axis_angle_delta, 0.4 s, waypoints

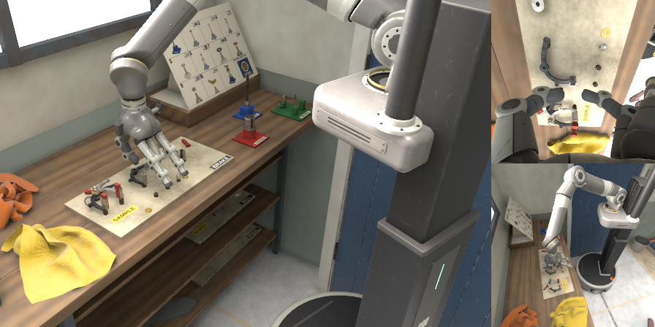R 508 423 82, 0 -1 -100, -95 -30 0, 28, tips 0 -27 158, 30 124 157, 0 25 160, -30 124 157. Base. Camera -490 849 768, 66 -52 -54, -61 -80 2

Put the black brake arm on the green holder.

position: -0.1 0.0 -4.3; rotation: 0.98 0.17 -0.04 0.5; gripper: 2.9; thumb: 0.0 0.1 0.0; index: 0.0 0.0 0.0; middle: 0.0 0.0 0.0; ring: 0.0 0.0 0.0
base: 0.0 0.0 0.0
